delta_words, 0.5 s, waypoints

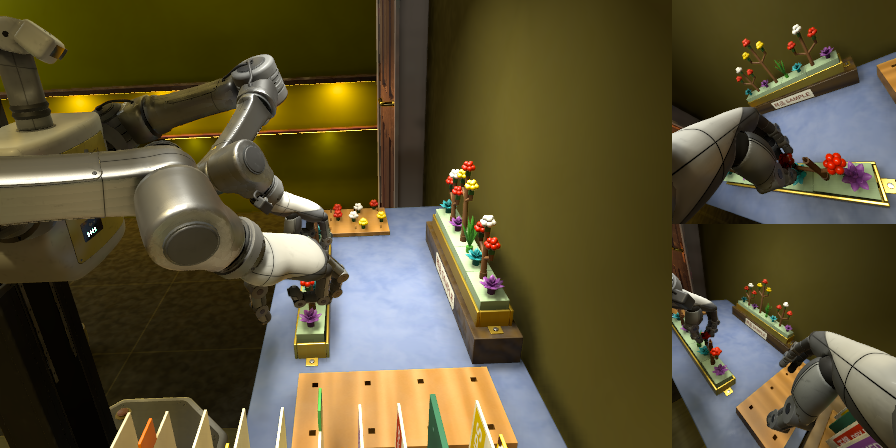R -73 356 531, -6 94 33, 91 -8 40, 69, tips 12 9 134, 26 93 136, 7 93 135, -11 43 71. L -74 446 814, 0 100 1, -87 0 -50, 20, tips 16 -32 135, 25 -68 135, 7 -69 135, -11 -46 64. Base. Camera 586, -2 42 91, 100 5 0

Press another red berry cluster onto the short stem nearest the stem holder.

R right 0 open 1t500500500i500500500m500500500r500501499 L left 1 down 4 away 1 cw 3 tipleft 1 open 2t500501500i500500499m500499500r500500500 B500500500
